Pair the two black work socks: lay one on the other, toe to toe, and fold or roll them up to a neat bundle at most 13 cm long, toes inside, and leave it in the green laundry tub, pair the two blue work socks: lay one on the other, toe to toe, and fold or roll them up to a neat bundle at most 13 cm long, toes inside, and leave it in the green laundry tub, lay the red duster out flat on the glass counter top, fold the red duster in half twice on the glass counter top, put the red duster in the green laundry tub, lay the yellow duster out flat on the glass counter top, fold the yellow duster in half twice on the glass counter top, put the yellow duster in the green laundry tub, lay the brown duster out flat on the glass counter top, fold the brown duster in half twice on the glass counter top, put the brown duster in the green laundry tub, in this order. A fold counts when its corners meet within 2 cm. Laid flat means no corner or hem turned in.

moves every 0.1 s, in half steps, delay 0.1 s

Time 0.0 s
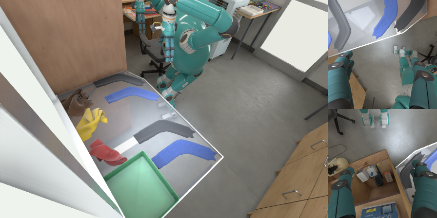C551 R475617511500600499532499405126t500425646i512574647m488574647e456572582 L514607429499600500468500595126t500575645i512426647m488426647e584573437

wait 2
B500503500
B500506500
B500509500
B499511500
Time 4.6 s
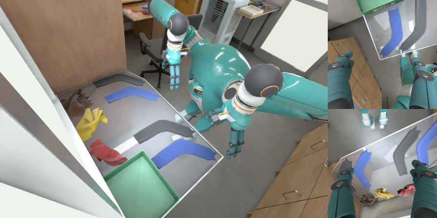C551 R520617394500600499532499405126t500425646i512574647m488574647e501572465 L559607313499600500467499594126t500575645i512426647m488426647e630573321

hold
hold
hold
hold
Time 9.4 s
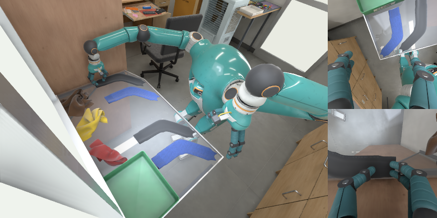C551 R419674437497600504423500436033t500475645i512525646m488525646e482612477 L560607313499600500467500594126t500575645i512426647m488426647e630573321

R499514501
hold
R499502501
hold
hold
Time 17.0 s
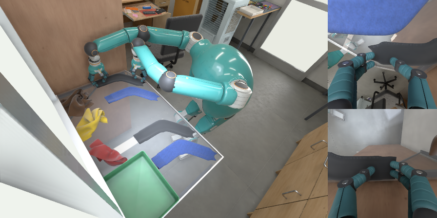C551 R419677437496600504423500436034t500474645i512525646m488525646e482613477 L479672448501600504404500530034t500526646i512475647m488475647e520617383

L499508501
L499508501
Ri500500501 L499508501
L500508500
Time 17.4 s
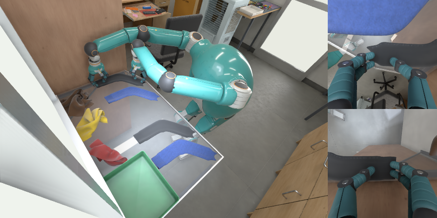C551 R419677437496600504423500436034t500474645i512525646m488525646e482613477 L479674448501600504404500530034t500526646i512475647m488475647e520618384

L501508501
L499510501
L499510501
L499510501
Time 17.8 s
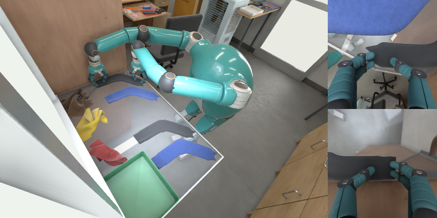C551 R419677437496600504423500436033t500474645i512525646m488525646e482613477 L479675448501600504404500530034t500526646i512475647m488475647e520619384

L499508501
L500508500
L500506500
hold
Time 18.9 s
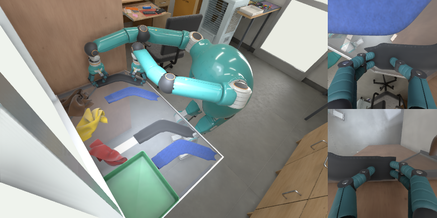C551 R419677437496600504423499436033t500474645i512525646m488525646e482613477 L479678448501600504404500530034t500526646i512475647m488475647e520620384

hold
Lt500501499
Rt500499500
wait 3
Ri500502501 Lt500500501
Ri500502502
hold
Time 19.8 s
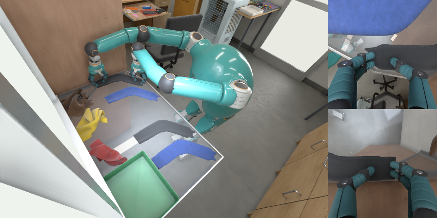C551 R419677437496600504423499436034t500474645i512525646m488525646e482613477 L479678448501600504404500530034t500526645i512475646m488475647e520621384

hold
Li500499501
hold
Rt500504500i500496501m500495500 Lt500495500i500504501m500505500
R500508500 L499506501i500505500
R500506500t500505500i500495500m500495500 L499504501t500495500i500505500m500505500
Rt500505500i500495500m500495500 Lt500495500i500505500m500505500
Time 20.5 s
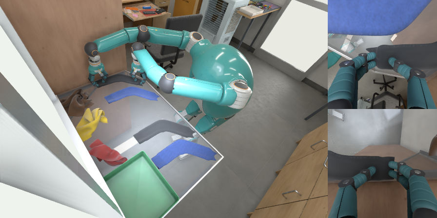C551 R419677437496600503423499436027t500477645i512521646m488521646e482613477 L479678448501600504404500529026t500522645i512479646m488479647e520621384

R501506501t500505500i500495500m500495500 Lt500495500i500504500m500505500
Rt500505500m500495500 Lt500495500i500504500m500505500
Rt500505500i500497501m500495500 Lt500495500i500504500m500505500
Rt500505500i500497501m500495500 Lt500495500i500504501m500505500
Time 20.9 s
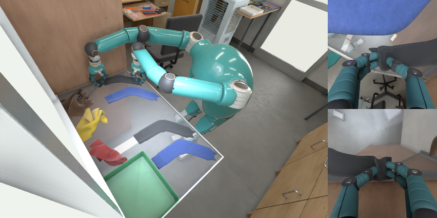C551 R419677437496600504423499436015t500483645i512515646m488515646e482613477 L479678449501600504404500530014t500516645i512485646m488485647e520620384

Rt500505500i500496501m500495500 Lt500495500i500504501m500505500
Rt500505500i500496500m500495500 Lt500495500i500504500m500505500
Rt500505500i500496500m500495500 Lt500495500i500505500m500505500
Rt500505500i500496501m500495500 Lt500495500i500505500m500505500
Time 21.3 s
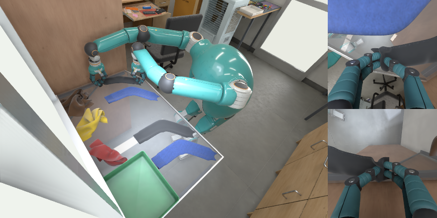C551 R419677437496600504423500436005t500487646i512510646m488510647e482613477 L479678449501600504404500529005t500511646i512489646m488490647e520620384

Rt500505500m500495500 Lt500495500i500504500m500506500
Rt500506500i500496501m500495500 Lt500494500i500505500m500506500
Rt500507499i500495500m500495500 Lt500499499i500505500m500506499
Rt500501499i500495500m500494500 Li500505500
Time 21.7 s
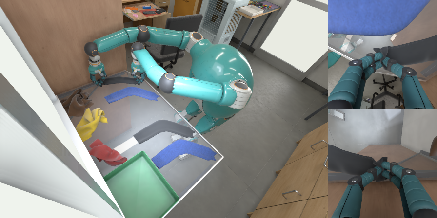C551 R419677437496600504423500436000t500491647i512506647m488505647e482613477 L479677449501600504404499529000t500509647i512493647m488495648e520620384

Rt500505498i500497499m500497499 Li500506500m500505499
Rt500515493i500491496m500490495 Lt500489496i500505497m500507497
Rt500524488i500485492m500485491 Lt500480491i500510494m500513493
Rt500527484i500482490m500481489 Lt500473485i500516490m500518489
Rt500527485 Lm500519489
Rm500482490
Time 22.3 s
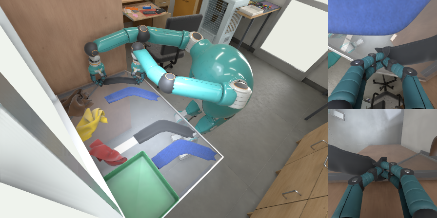C551 R419677437496600504423500436000t500491646i512504647m488503647e482613477 L479678449501600504404499529000t500509646i512496646m488497647e520620384

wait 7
R501494501 L497492500
R503482503 L496480501
R504470501 L494470503
R507464501 L496466501
R507460501499500499500 L497460500
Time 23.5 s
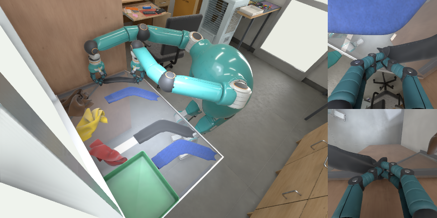C551 R420673438496600504423500436000t500492646i512504647m488503647e482611478 L478674449501600504404500529000t500509646i512496646m488497647e520618385

R506456500 L499454499497500500500
R506454500499500499500 L499450496
R507450499497500497500 L501448496
R507448499e507472496 L501448496499500501500e503484500
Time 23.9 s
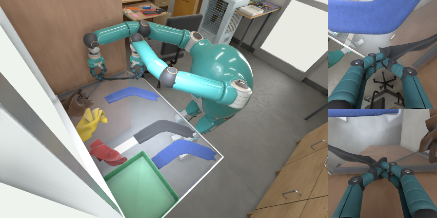C551 R421664438497600503423500436000t500492646i512504647m488503647e483606480 L477664448501600502404500529000t500509646i512496646m488497647e520613386

R507448499e507470493 L499448496e506466506
R507448499499500499500 L500448497497500500500e509460511
R507446499497500497500 L500444497
R507454499 L503452497497500500500
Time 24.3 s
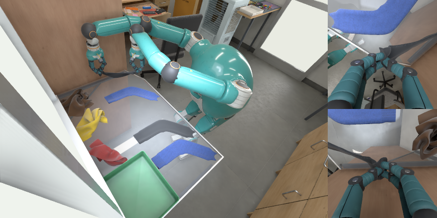C551 R423651437499600501423500436000t500492646i512504647m488503647e485599479 L478651447500600501404500529000t500509646i512496646m488497647e522604388

R506452497499500499500 L500450494
R504470499 L500470497
L500490500
hold
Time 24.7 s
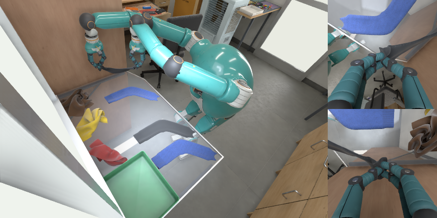C551 R424643437500600500423500436000t500492646i512504647m488503647e486597477 L478643447500600500404500529000t500509646i512496646m488497647e523601389

R499500501
hold
hold
hold
hold
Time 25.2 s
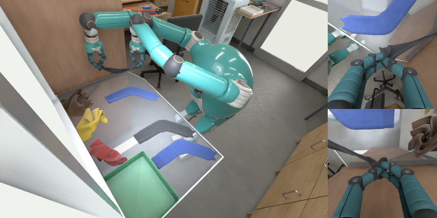C551 R424643437500600500423500436000t500492646i512504647m488503647e486597477 L478643447500600500404500529000t500509646i512496646m488497647e523600389

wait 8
B500500501
B500501508
B500502522
B500504538
B500506552
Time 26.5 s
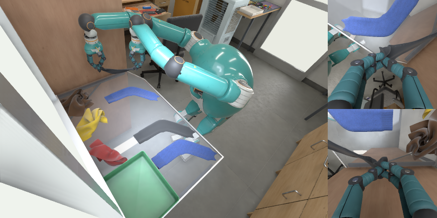C551 R424643432500600500425500434000t500492646i512504647m488503647e485597474 L478643443500600500404500527000t500509646i512496646m488497647e525601387

L500500497 B500507562
B500508568
B500508570
B500507568
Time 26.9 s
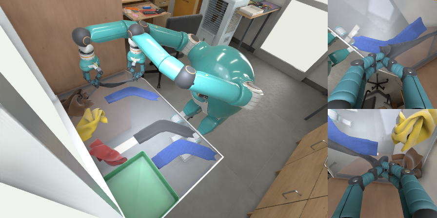C551 R429643398500600500438500422000t500492646i512504647m488503647e481597450 L480643418500600500400500509000t500509646i512496646m488497647e536601371

B500507562
B500506553
B500504541
Lt500475486 B500503526
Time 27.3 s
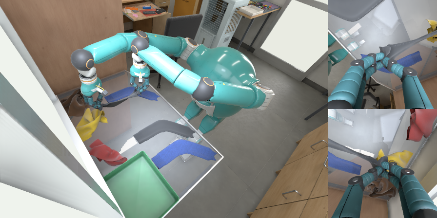C551 R443643360500600500455500411000t500492646i512504647m488503647e483597420 L488643391500600501401500489000t500508646i512496646m488497647e553601355

hold
hold
R499500501499500499500
hold
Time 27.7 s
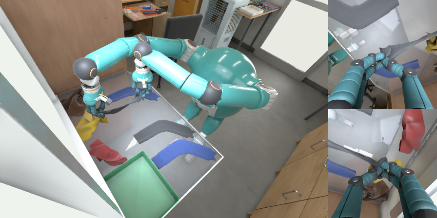C551 R445643355500600500458500409000t500492646i512504647m488503647e484597418 L489643387500600500401500486000t500508646i512496646m488497647e555601354

hold
hold
hold
hold
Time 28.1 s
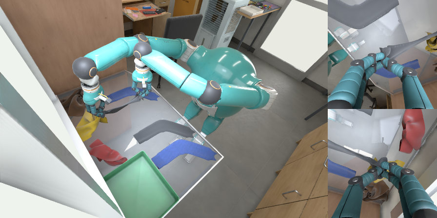C551 R445643355500600500458500409000t500492646i512504647m488503647e484597418 L489643387500600500401500486000t500508646i512496646m488497647e555601354

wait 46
R510502504500502500500 L513502499500502500500
R521504507500506500500 L527504499500506500500
R531504511500508500500 L538504496500508500500
R538506513500510500500 L545506494500510500500
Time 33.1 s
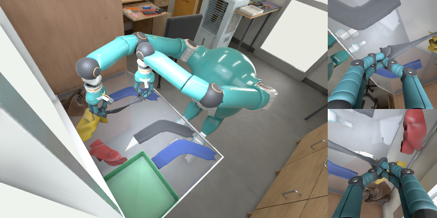C551 R448644356500600500455500411000t500492646i512504647m488503647e482596421 L493644387500600500401500489000t500508646i512496646m488497647e556601351

R542506514500512500500 L551506494500510500500
R547506515500512500500 L555508496501512499500
R551508517500512500500 L559508494501514499500
R552508518499514499500e492486534 L564508493500514497500
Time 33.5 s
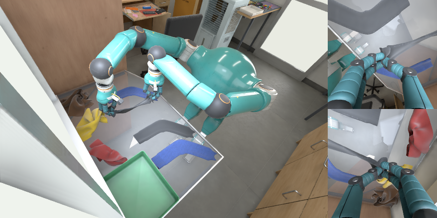C551 R459646360499600500447499415000t500492646i512504647m488503647e478593432 L506646385499600500400499498000t500508646i512496646m488497647e562602337

R555508518500514497500e496484533 L566508493499514499500
R557508520501514499500 L569510493500514500500
R558510518500516500500 L569510493501516499500
R558510518500516500500 L568510491500516497500
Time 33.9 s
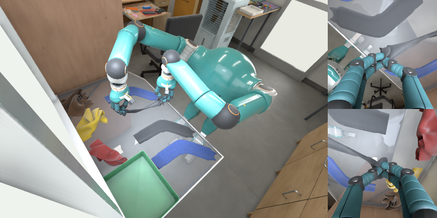C551 R470647364499600500439500421000t500492646i512504647m488503647e477591437 L519647384499600500400499508000t500508646i512496646m488497647e566603329

R557508520501514499500 L566508493499514499500
R554508520500514497500 L565508494500514500500
R551508517499514499500 L562508494501514499500
R548508514500512500500 L558508493500512497500
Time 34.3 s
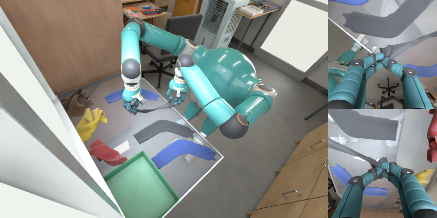C551 R482649368500600500430500428000t500492646i512504647m488503647e477590441 L533649383499600500402499519000t500508646i512496646m488497647e572605321

R544506515500510500500e504486507 L552508493500512497500
R540506514501510499500 L545506494499510499500
R533504510501510499500 L540504497500508500500
R525506508500506500500 L531504497500508500500
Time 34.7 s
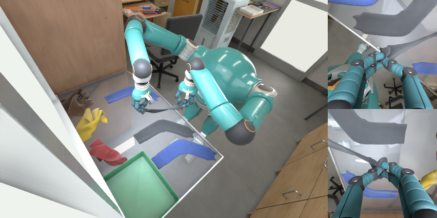C551 R491651371500600500425500434000t500492646i512504647m488503647e477587443 L544650382499600500404500527000t500508646i512496646m488497647e577606317

R514502506500504500500 L517504497
hold
R500500500 L500500500500500497500
hold
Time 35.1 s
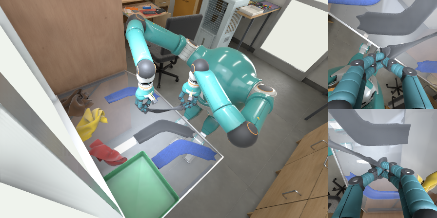C551 R493651372500600500423500436000t500492646i512504647m488503647e477587444 L547651381500600500404500530000t500508646i512496646m488497647e579607315

hold
hold
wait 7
R499508496 L496510501
R497516489 L494522500
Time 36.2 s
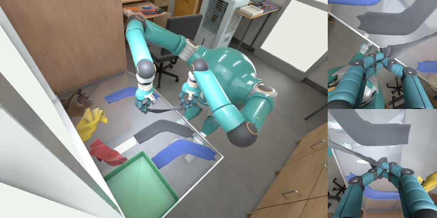C551 R493651371500600500423500436000t500492646i512504647m488503647e477587443 L547651381500600500404500530000t500508646i512496646m488497647e578607315

R499520487 L497526494
R501522487 L501522490
R503520486 L504518484
R504516479 L504516479
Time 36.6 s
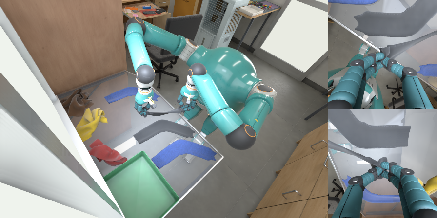C551 R493656369500600500423500436000t500492646i512504647m488503647e477589441 L546656380501600500404501530000t500508646i512496646m488497647e579610314

R506514472 L506514472
R507514465 L506514466
R507516462 L506516463
R507520465 L507520465
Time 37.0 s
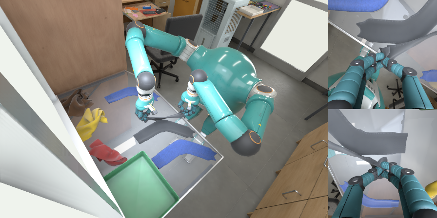C551 R495659361500600500423500436000t500492646i512504647m488503647e479591433 L548660372500600500404500530000t500508646i512496646m488497647e585613309

R506524466 L506524466
R506526466e510512467 L506526466
R506530469e511508469 L507528467
R507530470 L507532470
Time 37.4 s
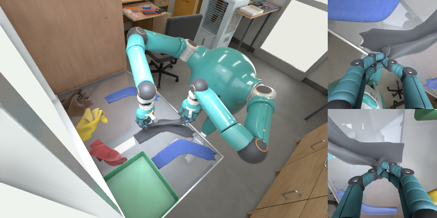C551 R496665354500600500423500436000t500492646i512504647m488503647e481594425 L549666365501600500404501530000t500508646i512496646m488497647e591618304

R506530475 L504530476
R504532479 L504532479
R503528483497500500500 L503528483
R503526486 L503526486
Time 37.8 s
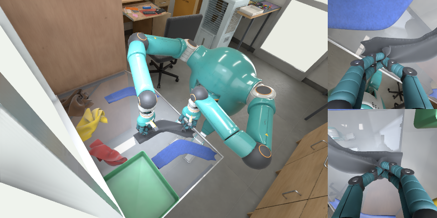C551 R497671349500600500423500436000t500492646i512504647m488503647e482597421 L550672361501600500404501530000t500508646i512496646m488497647e595621302

R501520490 L501520490
R501518493 L501516493
R501514496 L501512496
R500510497 L500510497
